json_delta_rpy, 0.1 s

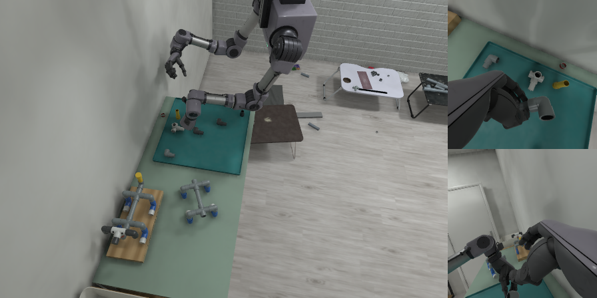R 523 -5 333, -38 81 -46, 74 56 38, 54, tips 15 12 125, 24 82 125, 5 81 125, -11 40 66, -27 38 60. L 480 150 136, -31 -65 -70, -69 -35 63, 8, tips 14 -35 123, 22 -63 125, 5 -52 123, -12 -42 56, -28 -39 51. Base. Camera 441 1263 1428, -8 -57 -82, -99 10 3

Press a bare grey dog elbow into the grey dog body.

{"right": {"position": {"x": 2.1, "y": -5.1, "z": -6.4}, "rotation": {"roll": -3.0, "pitch": -4.9, "yaw": 0.9}}, "left": {"position": {"x": 8.4, "y": -21.6, "z": 18.8}, "rotation": {"roll": -4.2, "pitch": -1.8, "yaw": -4.8}, "grip": 0.00}}
